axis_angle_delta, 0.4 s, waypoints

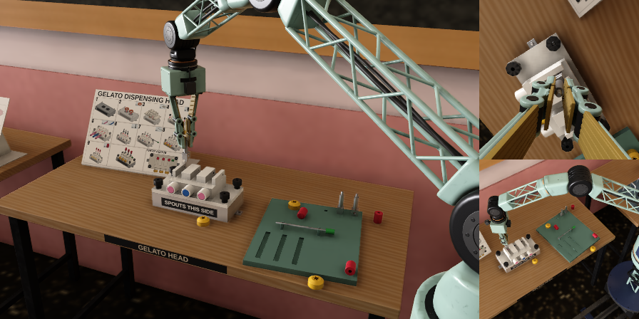R 875 -556 212, -1 0 -100, -64 -77 1, 12. Base. Camera 206 712 765, 32 -86 -40, -93 -36 2

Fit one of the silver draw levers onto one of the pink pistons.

position: -0.2 0.0 -0.2; rotation: 0.13 -0.89 -0.43 0.2; gripper: 0.8
base: 0.0 0.0 0.0
